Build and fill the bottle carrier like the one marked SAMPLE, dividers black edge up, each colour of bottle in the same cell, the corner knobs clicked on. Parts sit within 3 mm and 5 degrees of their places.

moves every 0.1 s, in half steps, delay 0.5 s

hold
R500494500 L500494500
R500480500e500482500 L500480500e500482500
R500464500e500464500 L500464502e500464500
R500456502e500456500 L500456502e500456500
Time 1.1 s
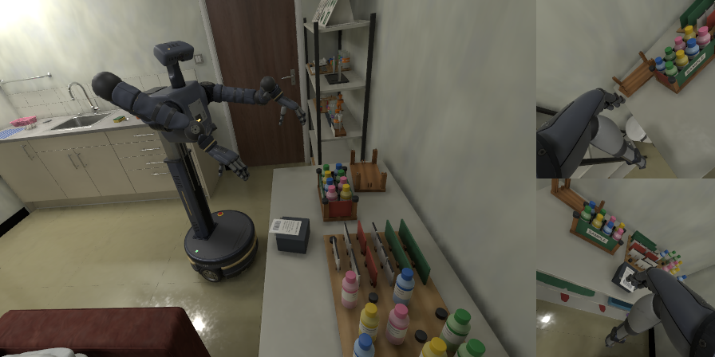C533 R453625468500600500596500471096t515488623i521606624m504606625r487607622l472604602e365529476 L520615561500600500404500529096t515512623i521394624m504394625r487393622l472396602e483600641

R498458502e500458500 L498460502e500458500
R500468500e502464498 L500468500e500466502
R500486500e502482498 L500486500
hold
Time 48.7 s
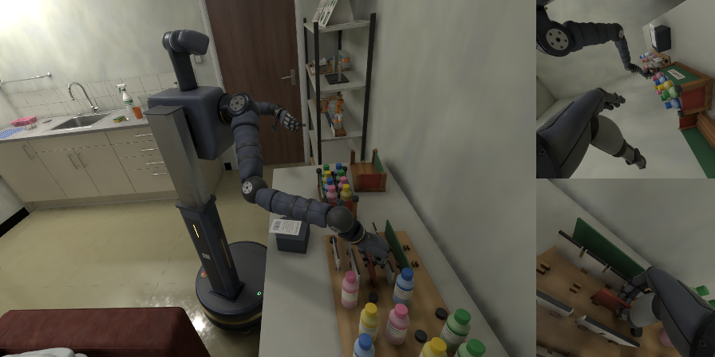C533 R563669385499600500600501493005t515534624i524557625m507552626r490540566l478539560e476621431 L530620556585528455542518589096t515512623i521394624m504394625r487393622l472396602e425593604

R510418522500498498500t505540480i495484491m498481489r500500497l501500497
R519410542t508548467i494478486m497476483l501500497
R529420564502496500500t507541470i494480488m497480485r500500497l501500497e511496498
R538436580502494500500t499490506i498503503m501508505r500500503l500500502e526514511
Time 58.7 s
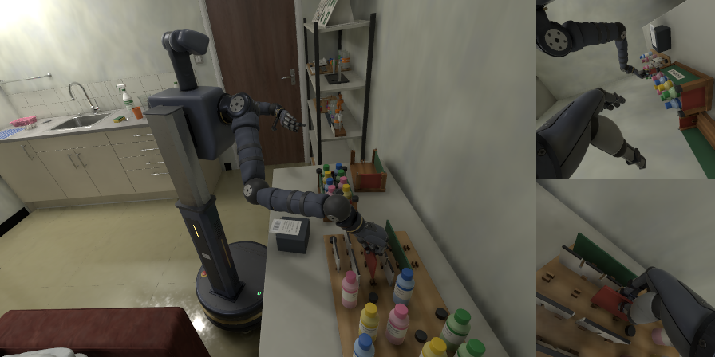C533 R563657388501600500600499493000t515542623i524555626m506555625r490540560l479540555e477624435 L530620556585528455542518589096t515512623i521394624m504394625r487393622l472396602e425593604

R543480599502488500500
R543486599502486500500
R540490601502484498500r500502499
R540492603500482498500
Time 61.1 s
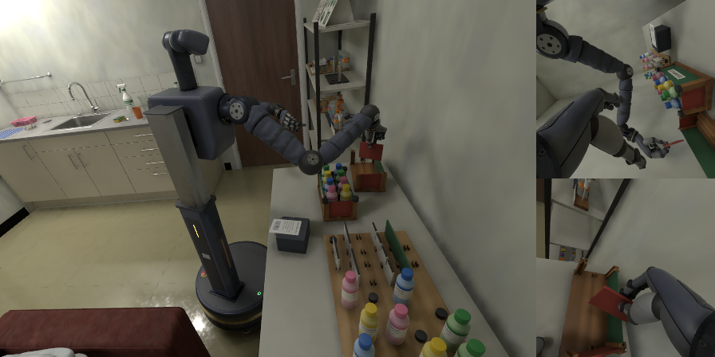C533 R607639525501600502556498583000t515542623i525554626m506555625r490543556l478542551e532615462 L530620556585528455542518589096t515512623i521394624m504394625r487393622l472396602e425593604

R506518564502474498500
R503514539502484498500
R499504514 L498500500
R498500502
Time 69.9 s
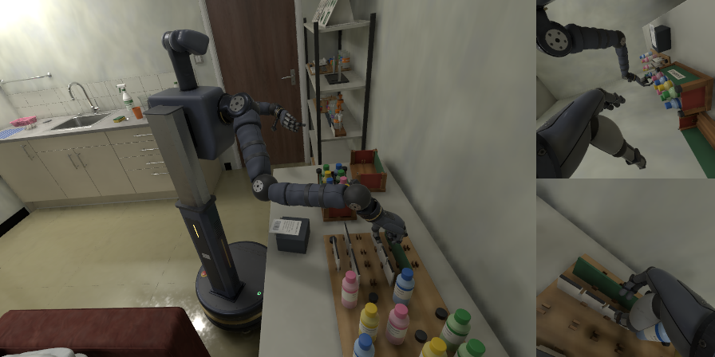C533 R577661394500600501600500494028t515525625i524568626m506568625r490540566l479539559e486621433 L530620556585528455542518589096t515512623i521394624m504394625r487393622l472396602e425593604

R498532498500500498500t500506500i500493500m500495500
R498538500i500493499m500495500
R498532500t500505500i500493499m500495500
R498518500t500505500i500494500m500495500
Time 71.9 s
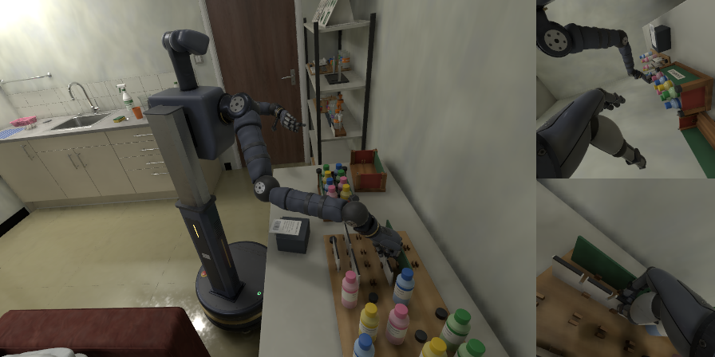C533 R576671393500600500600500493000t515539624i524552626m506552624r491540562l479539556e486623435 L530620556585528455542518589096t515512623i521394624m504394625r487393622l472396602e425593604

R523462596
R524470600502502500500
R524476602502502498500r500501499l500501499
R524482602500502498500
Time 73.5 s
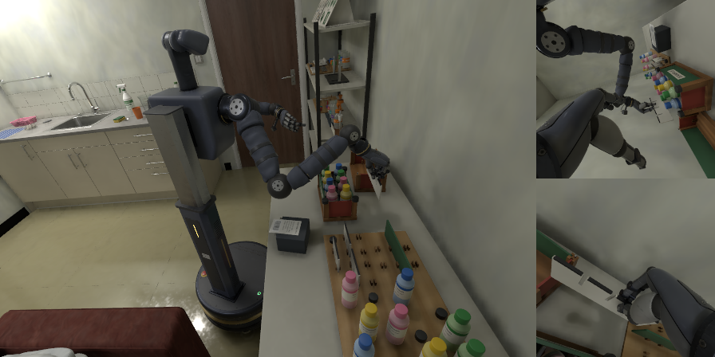C533 R593643466502600499599498487000t515539624i524552626m506553624r490542556l478542551e499630447 L530620556585528455542518589096t515512623i521394624m504394625r487393622l472396602e425593604

R525504604
R522506600502502500500
R518510581502502500500e537492543
R512514557e523494529
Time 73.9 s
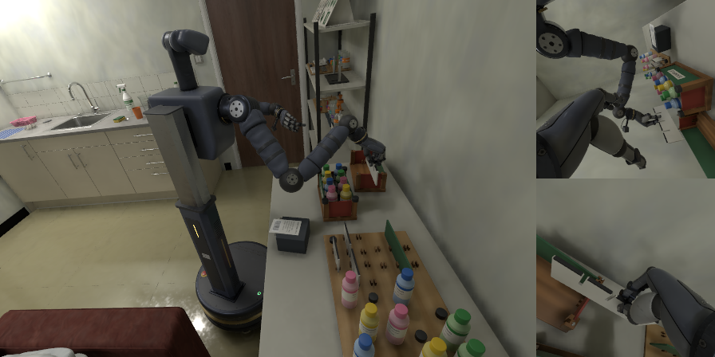C533 R599643492503600499599497485000t515539624i524552626m506553624r490542556l478542551e514630458 L530620557585528455542518589096t515512623i521394624m504394625r487393622l472396602e425593604

R505510527 L498498498
R501502508500500498500
R500500500
hold
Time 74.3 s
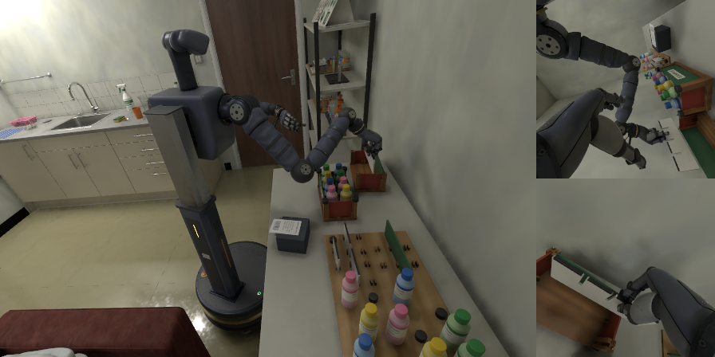C533 R604644514503600499598497483000t515539624i524552626m506553624r490542556l478542551e524628470 L530620557585528455542518589096t515512623i521394624m504394625r487393622l472396602e425593604

L500500502
R498506498502500502500m498478486r500501499
R498512498504502503500
R500512498
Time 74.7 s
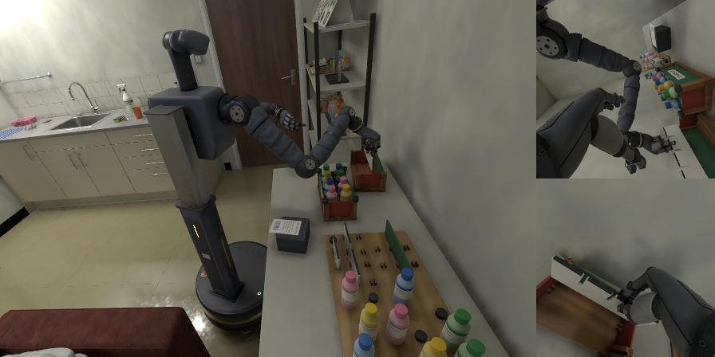C533 R606646520504600499598496482000t515539624i524552626m506553624r490542556l478542551e525628472 L530620556585528455542518589096t515512623i521394624m504394625r487393622l472396602e425593604

R500510500
R500514500
R498516500
R498510500
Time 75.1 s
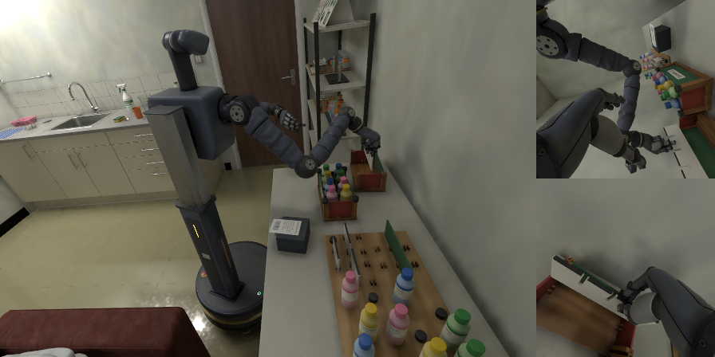C533 R606647519503600500598497482000t515539624i524552626m506553624r490543556l478542551e525628472 L530620557585528455542518589096t515512623i521394624m504394625r487393622l472396602e425593604

hold
hold
R500510500498502500500
R500522502496504499500
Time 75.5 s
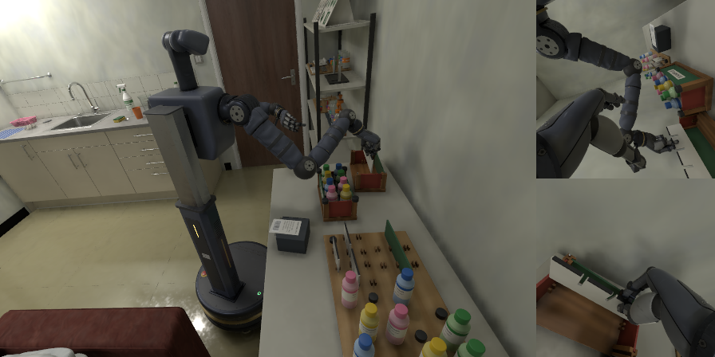C533 R606650519503600501598498482000t515540624i524552626m506553625r490543556l478542551e524629472 L530620557585528455542518589096t515512623i521394624m504394625r487393622l472396602e425593604

R500536502
R500544500
R498540500
R498530500
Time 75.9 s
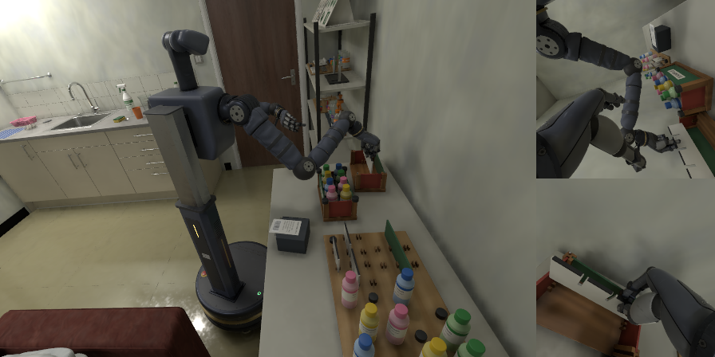C533 R606651519503600500598497481000t515540624i524552626m506553625r490543556l478542551e523630472 L530620556585528455542518589096t515512623i521394624m504394625r487393622l472396602e425593604

R500524500
R500520500
R498512500
hold
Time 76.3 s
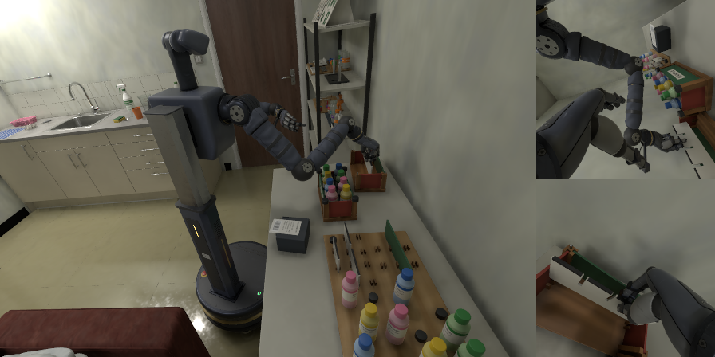C533 R606660519503600499598497480000t515540624i524552626m506553625r490543556l478542551e521632473 L530620557585528455542518589096t515512623i521394624m504394625r487393622l472396602e425593604

R500498500
hold
hold
hold
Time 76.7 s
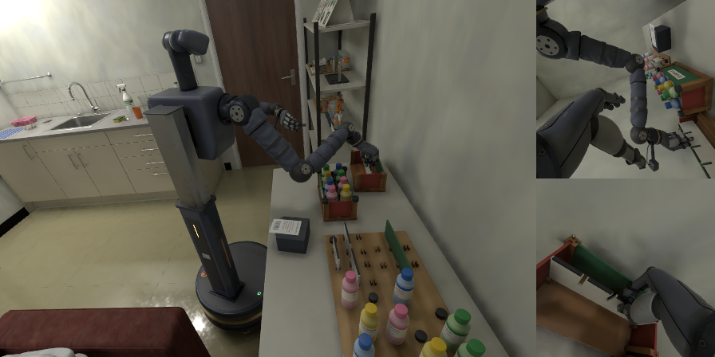C533 R606664519503600499598497480000t515540624i524552626m506553625r490543556l478542551e520633473 L530620557585528455542518589096t515512623i521394624m504394625r487393622l472396602e425593604

R500508500t509549465i490470483
R498516500
R498520500
R498518500500500498500
R500510502
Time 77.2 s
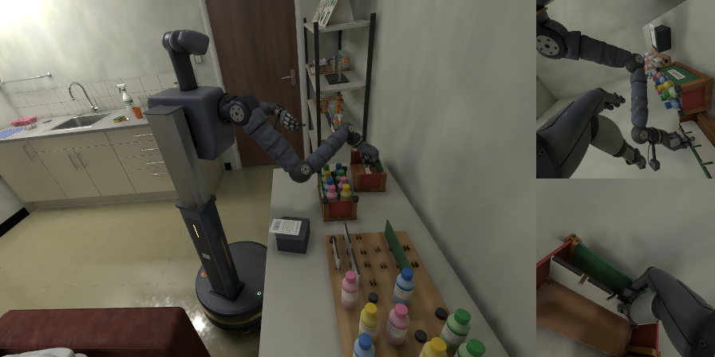C533 R606665519503600499598497480000t515540624i524552626m506553625r490543556l478542551e519633473 L530620557585528455542518589096t515512623i521394624m504394625r487393622l472396602e425593604

hold
R498500500
hold
Rt506540477i492477488m498483490
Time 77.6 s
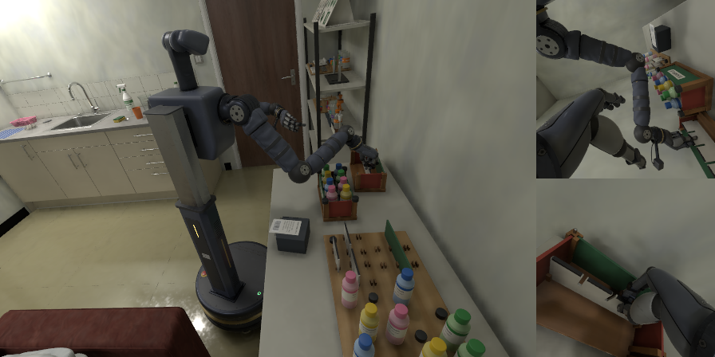C533 R606669519504600499598496480000t515539624i525552626m506553625r490543556l478542551e518634473 L530620557585528455542518589096t515512623i521394624m504394625r487393622l472396602e425593604

Rt502515495i497492497m499494497
Rt500499500i500501500m500501500
Rt500498500i500502500m500502500
R500502500t500497500i500503500m500503500
Rt500497500i500504500m500504500
Rt500488500i500515499m500512500r500498504l500499501
Ri499514499m500512500l500498505
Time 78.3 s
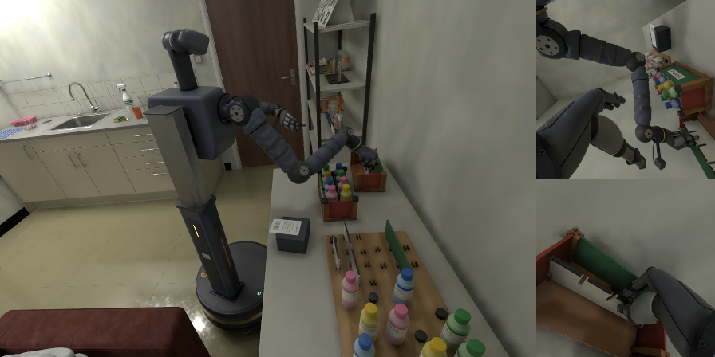C533 R606669519504600499598496480000t515538624i525553626m506553625r490543556l478542551e518634473 L530620557585528455542518589096t515512623i521394624m504394625r487393622l472396602e425593604

Rt500492500i499510499r500498507l500499504
Rl500499503
Rr500500504l500500502
Rr500500502
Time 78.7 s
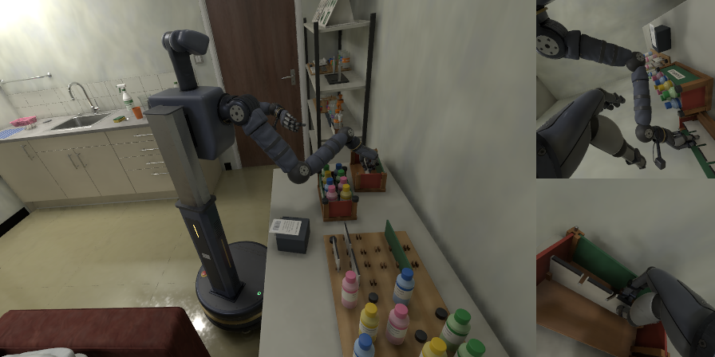C533 R606669519504600499598496480005t515535625i525556626m506556625r490543556l478542551e518634473 L530620557585528455542518589096t515512623i521394624m504394625r487393622l472396602e425593604

R500494500r500500502l501500502
R500470500r500500502
R499444496l500500502
R500426476l500500502e517478477
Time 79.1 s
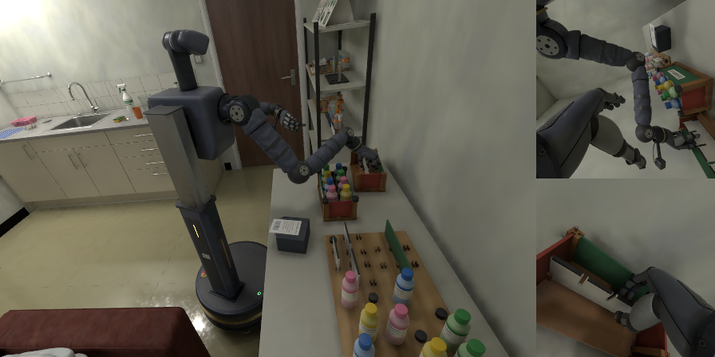C533 R606669519504600499598496480028t515525625i524568625m506568625r490540563l478540555e518634473 L530620557585528455542518589096t515512623i521394624m504394625r487393622l472396602e425593604

R501420451
R501434429500498502500
R500452413500496502500
R500468402500496502500
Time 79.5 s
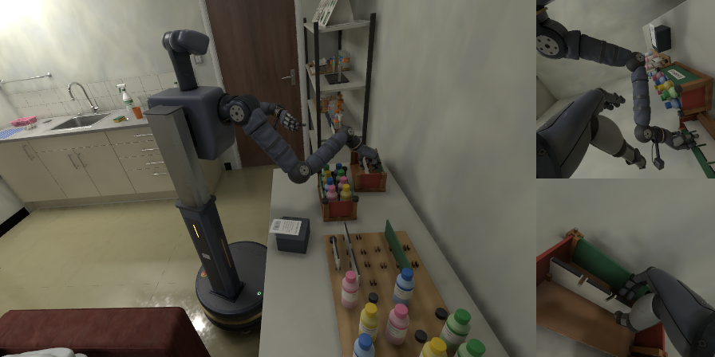C533 R606665519504600499598496480028t515525625i524568625m506568625r490540565l479540558e519633473 L530620557585528455542518589096t515512623i521394624m504394625r487393622l472396602e425593604

R499478398
R497486398500498500500
R493490397500496500500
R491492397500496502500e467490457
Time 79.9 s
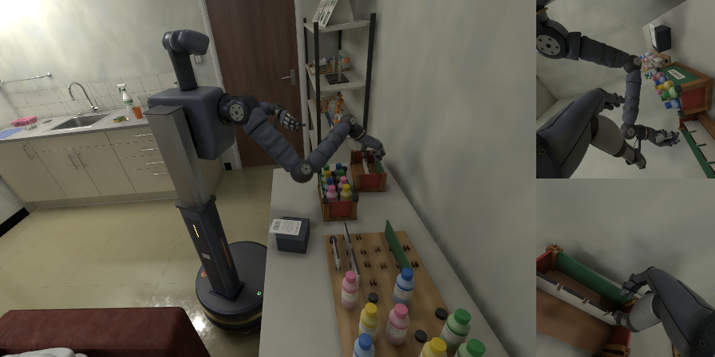C533 R606650507503600499598497481028t515525625i524568625m506568625r490541566l478540559e519629463 L530620557585528455542518589096t515512623i521394624m504394625r487393622l472396602e425593604

R491496397500498502500
R491498397500498500500
R487500396500496500500
R484502397500496502500
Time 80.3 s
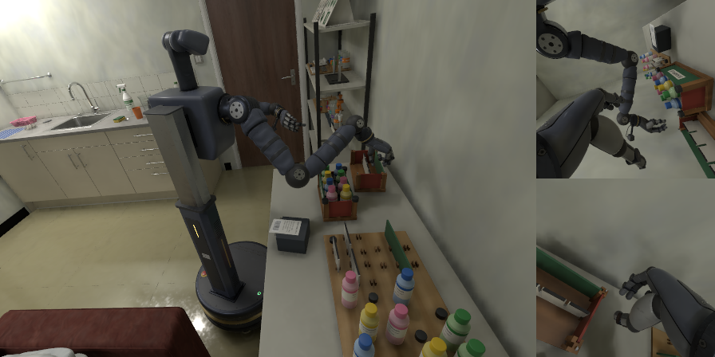C533 R606646488503600500598497483028t515525625i524568625m506568625r490541566l478540559e514628456 L530620557585528455542518589096t515512623i521394624m504394625r487393622l472396602e425593604

R484506399
R482510399500498500500
R480510399498496500500
R478514398498496502500
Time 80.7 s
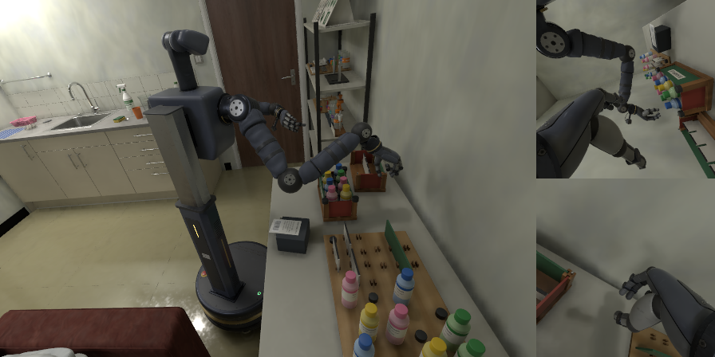C533 R604644465502600500599498485028t515525625i524568625m506568625r490541566l478540559e507627448 L530620556585528455542518589096t515512623i521394624m504394625r487393622l472396602e425593604

R476518400
R475522402500498500500
R475528404500496500500
R472534407
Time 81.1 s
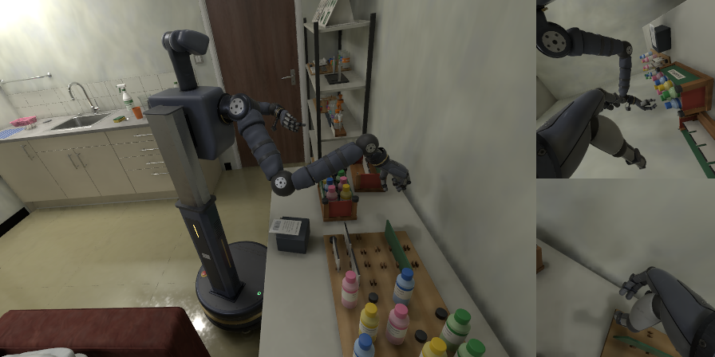C533 R600646442501600501599499488028t515525625i524568625m506568625r490541566l478540559e501625442 L530620557585528455542518589096t515512623i521394624m504394625r487393622l472396602e425593604

R473538414500498500500
R480542433
R487538459498498502500
R493524482
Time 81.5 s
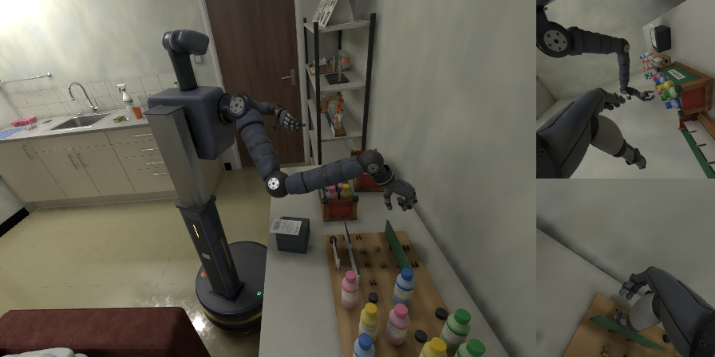C533 R595650417500600500600500491028t515525625i524568625m506568625r490541566l478540559e496621436 L530620557585528455542518589096t515512623i521394624m504394625r487393622l472396602e425593604

hold
hold
hold
R498516498500502498500t500505500i500496500m500496500
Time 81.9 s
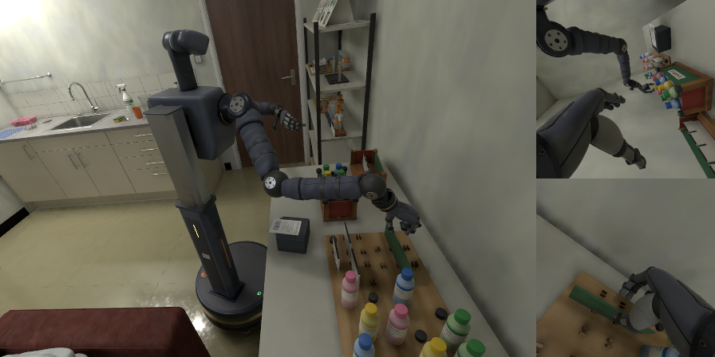C533 R590658401500600501600500493028t515525625i524568625m506568625r490541566l478540559e495619435 L530620556585528455542518589096t515512623i521394624m504394625r487393622l472396602e425593604

R496534497502502498500t500506500i500495500
R496538497i500495500m500496500
R498530500t500505500i500495500m500496500
R500518500t500505500i500495500m500496500
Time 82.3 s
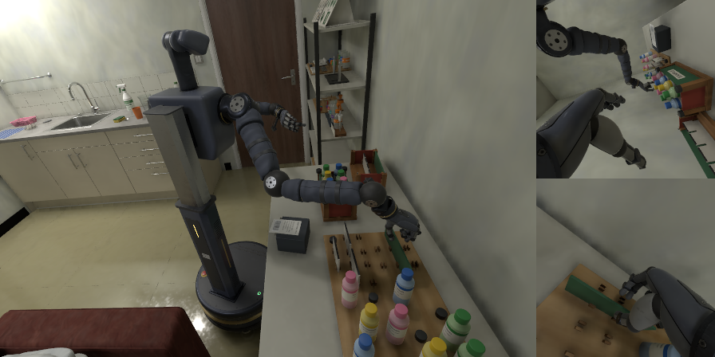C533 R589661399500600500600500493028t515525625i524568625m506568625r490541566l478540559e496619435 L530620557585528455542518589096t515512623i521394624m504394625r487393622l472396602e425593604

Rt500505500i500495500m500496500
Rt500505500i500495500m500495500
Rt500505500i500495500m500496500
Rt500505500i500495500m500495500
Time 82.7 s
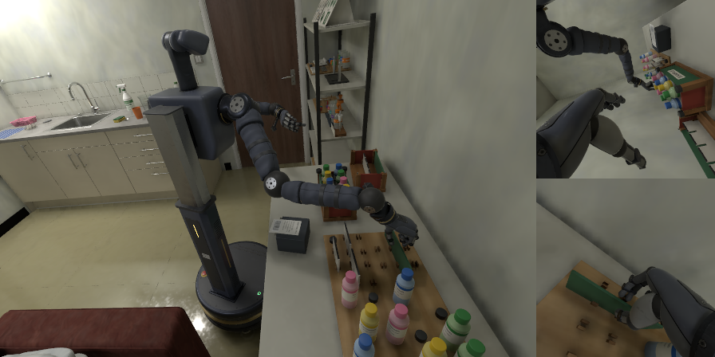C533 R589668399500600501600500493018t515530625i524564625m506564625r490541566l478540559e496621436 L530620556585528455542518589096t515512623i521394624m504394625r487393622l472396602e425593604

Rt500505500i500494500m500495500
Rt500501499i500499499m500495500
Rt500504499i499497499m500499500
Rt502525490i497489495m499492495r500500499l501500499
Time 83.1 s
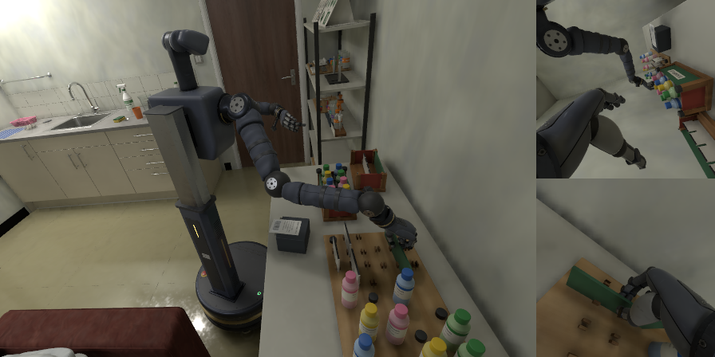C533 R589669399500600501600500492007t515536625i524558626m506559625r490541566l478540559e496621437 L530620557585528455542518589096t515512623i521394624m504394625r487393622l472396602e425593604

Rt506543476i495480490m498483489r500500497l500500497
R500494502t509552462i493473484m498476483l501500497
R499470504t509550463i493472484r500500497
R498442510t509549464r500500497l501501498
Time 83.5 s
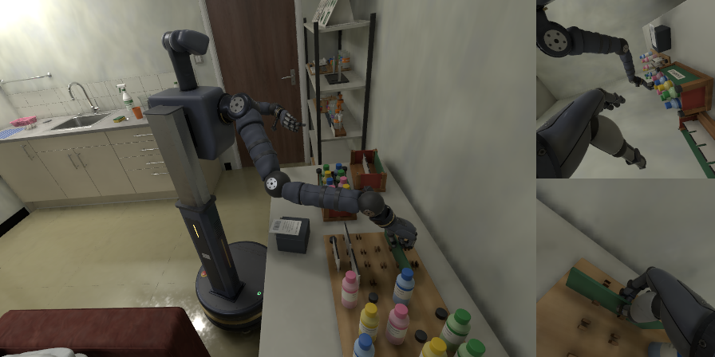C533 R589669399500600501600500492002t515538625i524555626m507555626r490541566l478540559e496621437 L530620557585528455542518589096t515512623i521394624m504394625r487393622l472396602e425593604

R500424533m498476484l500500498
R501420559500502500500r500500497l500500498
R501430580r500500497l500500498
R503446592500502500500
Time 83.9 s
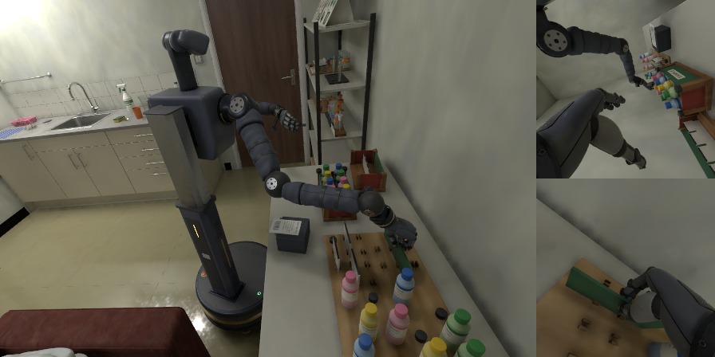C533 R589669399500600501600500492000t515541624i524554625m507555625r490541563l479540557e496621437 L530620556585528455542518589096t515512623i521394624m504394625r487393622l472396602e425593604

R504460600500502498500r499501497l500501498
R503468604
R503474606502502500500
R503478606r500501499l500501499
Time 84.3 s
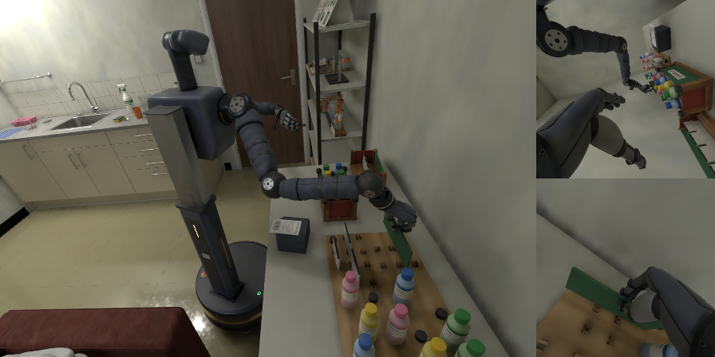C533 R589654406500600500600500492000t515541624i524554625m506555625r491540560l479540555e493620435 L530620556585528455542518589096t515512623i521394624m504394625r487393622l472396602e425593604

R505480607500502500500
R505484607
R502486608500502500500r500502499
R502488608
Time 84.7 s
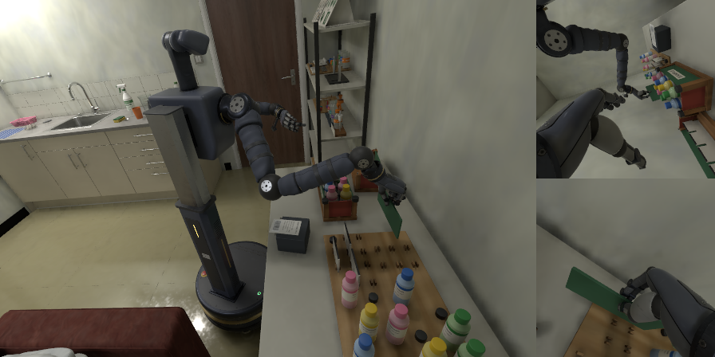C533 R590644430502600500600498490000t515541624i524554625m506555625r490541557l478541552e491624438 L530620556585528455542518589096t515512623i521394624m504394625r487393622l472396602e425593604

R502490608500502498500
R504492609
R504492609500502500500
R502494608
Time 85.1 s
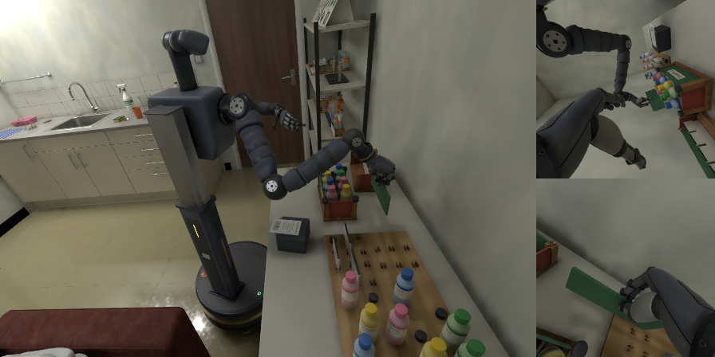C533 R591640451502600500599498489000t515541624i524554625m506555625r490542556l478542551e494627441 L530620557585528455542518589096t515512623i521394624m504394625r487393622l472396602e425593604

R502494608502502500500e551494532
R503496606502504500500
R503498606
R504502609500502498500
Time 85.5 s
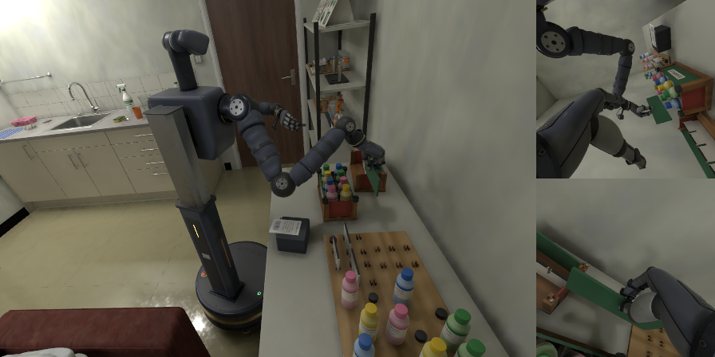C533 R591638475503600499599497487000t515541624i524554625m506555625r490543556l478542551e502629447 L530620556585528455542518589096t515512623i521394624m504394625r487393622l472396602e425593604

R504508609
R501514602500502500500
R502524578e529496542
R501530551
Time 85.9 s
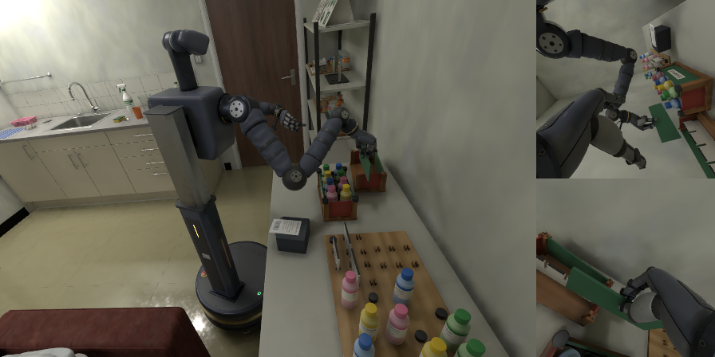C533 R592637499503600499599497485000t515541624i524554625m506555625r490543556l478542551e513628455 L530620557585528455542518589096t515512623i521394624m504394625r487393622l472396602e425593604

R500520522
R499506508
R498500502
R498500500500500498500
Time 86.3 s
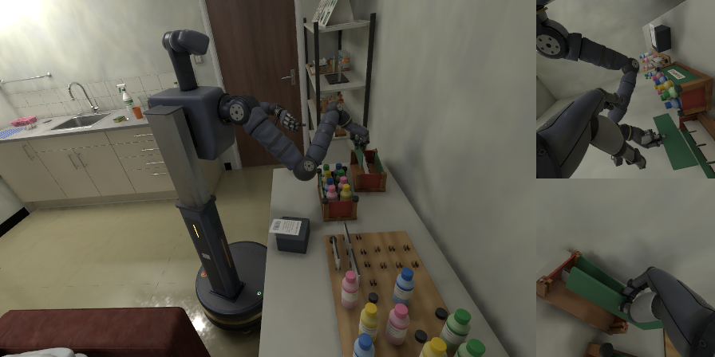C533 R593639522503600499598496483000t515541624i524554625m506555625r490543556l478542551e524626467 L530620557585528455542518589096t515512623i521394624m504394625r487393622l472396602e425593604

hold
hold
R498504498504502499500
R497510495506504499500
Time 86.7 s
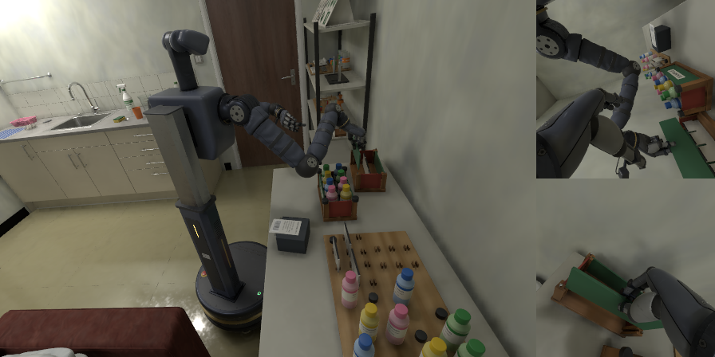C533 R593643529503600499598497483000t515541624i524554625m506555625r490543556l478542551e526627471 L530620556585528455542518589096t515512623i521394624m504394625r487393622l472396602e425593604

R496512497
R498508500
R498504500500500498500
hold
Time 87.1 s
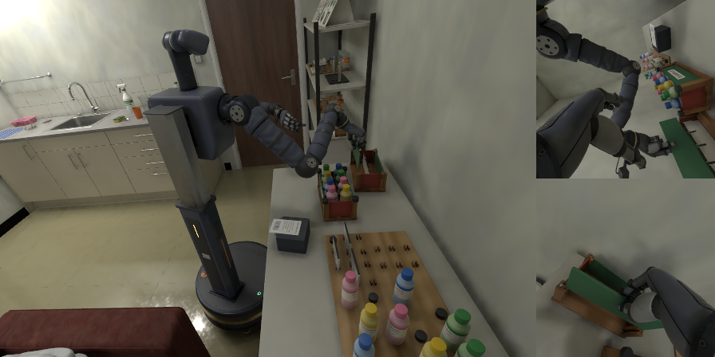C533 R593643529504600499598496483000t515541624i524554625m506555625r490543556l478542551e526627471 L530620557585528455542518589096t515512623i521394624m504394625r487393622l472396602e425593604

hold
R500498500
R500500500
R500510502
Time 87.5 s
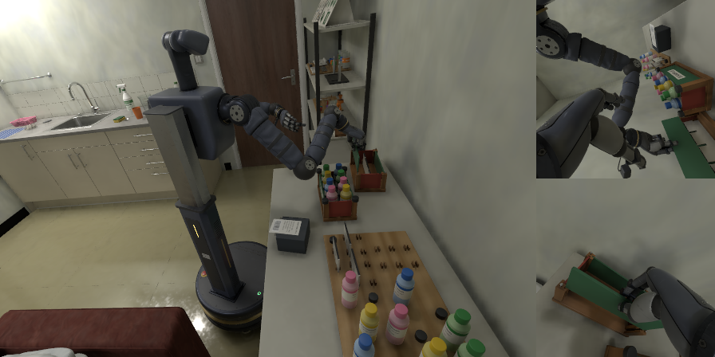C533 R592646529505600502598496481000t515541624i524554625m506555625r490543556l478542551e523629470 L530620557585528455542518589096t515512623i521394624m504394625r487393622l472396602e425593604

R500518502
R498512500
hold
hold
R500500500
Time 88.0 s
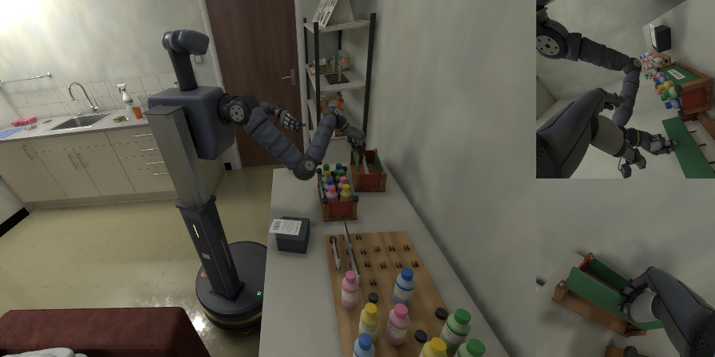C533 R592646529505600502598495481000t515541624i524554625m506555625r490543556l478542551e523629470 L530620557585528455542518589096t515512623i521394624m504394625r487393622l472396602e425593604

R500504500
R500522500
R500544500t508548465m498475483
R500560500
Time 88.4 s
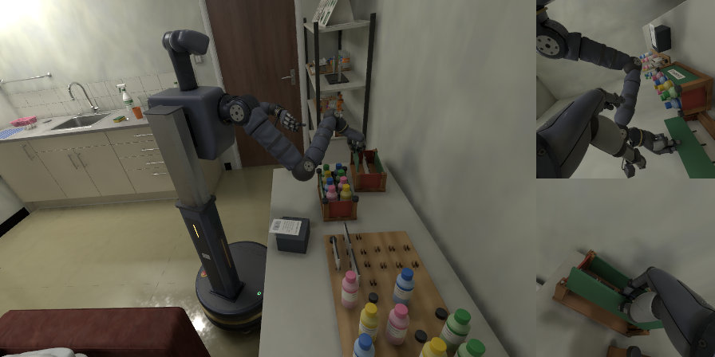C533 R592648529505600502598495481000t515541624i524554625m506555625r490543556l478542551e522630470 L530620557585528455542518589096t515512623i521394624m504394625r487393622l472396602e425593604

R498566500
R498558500e485510495
R500542500
R500522500
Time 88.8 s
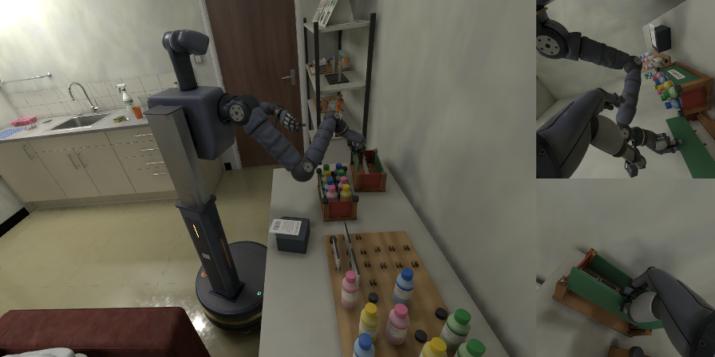C533 R592652529505600502598495481000t515541624i524554625m506555625r490543556l478542551e521630470 L530620557585528455542518589096t515512623i521394624m504394625r487393622l472396602e425593604

hold
hold
hold
hold
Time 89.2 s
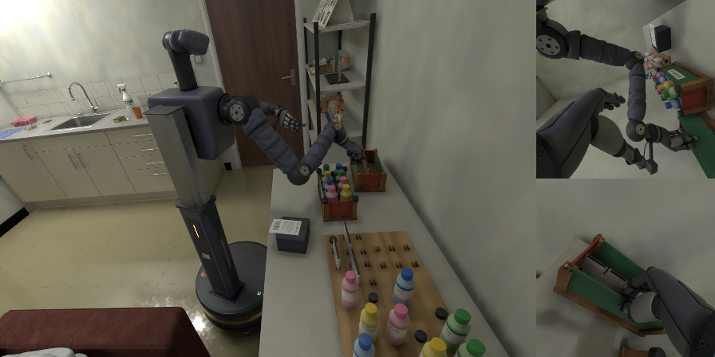C533 R592666529505600502598495481000t515541624i524554625m506555625r490543556l478542551e517634469 L530620557585528455542518589096t515512623i521394624m504394625r487393622l472396602e425593604

hold
Rt504528487i497485494m499487493
Rt499500500i500499500m500499500
Rt500499500i500501500m500501500
Rt500498500i499503500m500503500
Rt500498499i500504499m500504499
Rt500492499i500508499m500508500r500499502l500499501
Rt500485499i499513499m500513500r500496504l500500503
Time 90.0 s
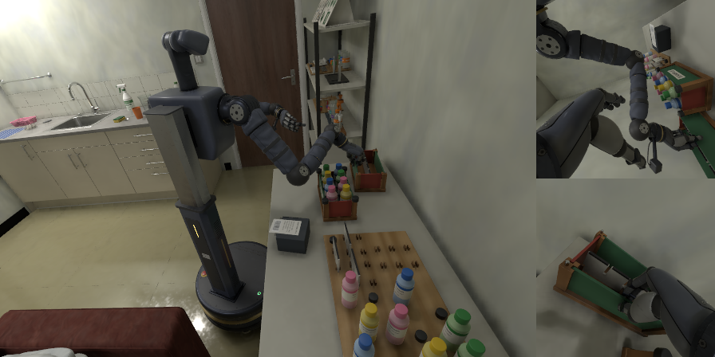C533 R592667529505600502598495481000t515541624i525554626m506555625r490543556l478542551e516634469 L530620557585528455542518589096t515512623i521394624m504394625r487393622l472396602e425593604

Rt500488500i499510500m500509500r500499505l500499504
Rm500504500r500499503
Ri500501501r500501505l501498505
R500482500l501498503
